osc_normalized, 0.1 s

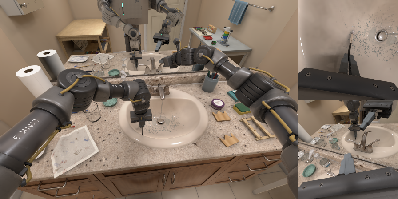R 832 -135 1088, 75 47 -47, 53 -85 0, 0. L 567 3 827, 7 0 -100, 4 -100 0, 5. Base. Head -5 44. Camera 132 -6 1463, 71 -6 -70, -8 -100 0

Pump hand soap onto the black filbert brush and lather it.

[0.000, 0.000, 0.000, 0.000, 0.000, 0.000, 0.99, 0.068, -0.009, -0.007, 0.000, 0.000, 0.000, 1.00, 0.000, 0.000, 0.000, 0.000, 0.000]
